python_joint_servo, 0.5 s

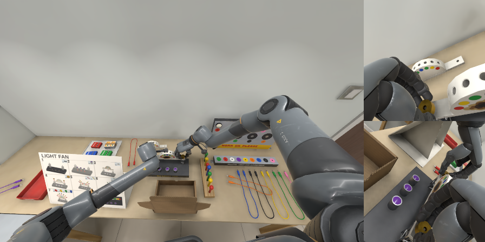R joints 82 44 -132 82 16 22 57, 539 -90 111, 0 1 -100, 13 99 1, 16, tips 16 30 123, 25 60 124, 6 64 124, -13 42 57. L joints 30 31 -60 91 6 -69 77, 582 94 110, -1 0 -100, -99 -17 1, 17, tips 15 -29 123, 25 -62 124, 6 -62 124, -14 -43 56. Torso joints 820. Base. Camera 132 -12 782, 73 -13 -67, -17 -99 0
right.servo_j([1.438, 0.772, -2.300, 1.428, 0.286, 0.391, 1.000])
right.gripper.move(0.016)
right.move_thumb(0.016, 0.030, 0.123)
right.move_index(0.025, 0.060, 0.124)
right.move_middle(0.006, 0.064, 0.124)
right.move_ring(-0.013, 0.042, 0.057)
left.servo_j([0.520, 0.547, -1.040, 1.587, 0.100, -1.198, 1.341])
left.gripper.move(0.017)
left.move_thumb(0.015, -0.029, 0.123)
left.move_index(0.025, -0.062, 0.124)
left.move_middle(0.006, -0.062, 0.124)
left.move_ring(-0.014, -0.043, 0.056)
torso.move(0.820)
base.move(0.000, 0.000, 0.000)

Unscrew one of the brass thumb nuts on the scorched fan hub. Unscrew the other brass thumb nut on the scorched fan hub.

right.servo_j([1.372, 0.618, -2.257, 1.033, -0.070, 0.904, 0.943])
right.gripper.move(0.001)
right.move_thumb(0.020, 0.056, 0.113)
right.move_index(0.024, 0.050, 0.120)
right.move_middle(0.006, 0.049, 0.117)
right.move_ring(-0.013, 0.043, 0.057)
left.servo_j([0.551, 0.322, -0.982, 1.403, 0.001, -1.549, 1.715])
left.gripper.move(0.001)
left.move_thumb(0.020, -0.050, 0.116)
left.move_index(0.024, -0.053, 0.121)
left.move_middle(0.006, -0.051, 0.119)
left.move_ring(-0.013, -0.042, 0.057)
base.move(0.000, 0.000, 0.001)
